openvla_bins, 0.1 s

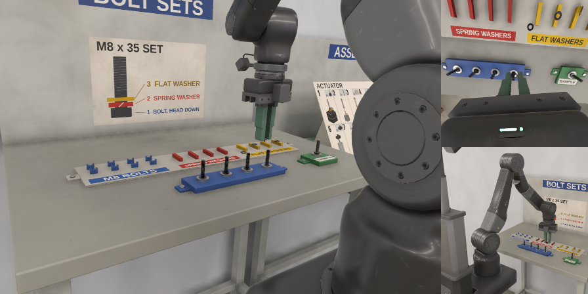R 95 -29 717, -6 96 29, 72 -16 67, 14. Base. Camera 1116, 6 -96 -29

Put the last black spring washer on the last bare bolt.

129 131 126 128 128 128 0 128 128 128
